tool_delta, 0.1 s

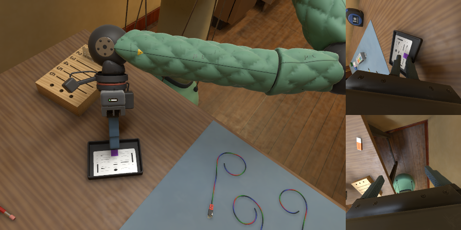R -517 342 555, 0 100 0, -80 0 60, 110. L -45 545 310, 11 76 -64, -14 65 75, 14. Camera 581, 13 80 59, 99 -16 0

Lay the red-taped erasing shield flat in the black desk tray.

R500500500500500500500 L503506471495501504500
